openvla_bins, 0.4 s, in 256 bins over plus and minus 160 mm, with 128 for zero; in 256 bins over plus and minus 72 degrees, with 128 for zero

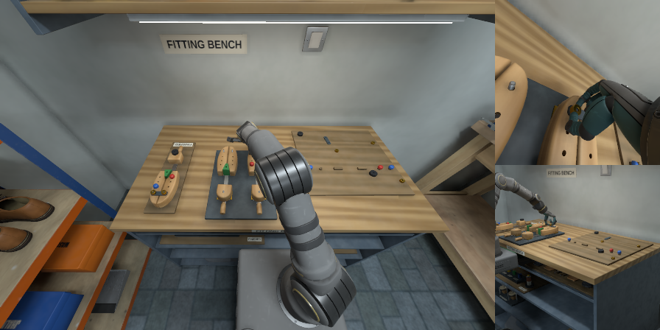R 27 -64 798, -2 66 75, 38 -69 62, 5, tips 15 26 90, 15 51 91, 5 37 55. Base. Head 0 49. Camera 622, 0 -65 -76

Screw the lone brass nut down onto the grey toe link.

128 129 127 128 175 182 0 128 128 128 128 128 128 128 128 127 128 128 128 128 128
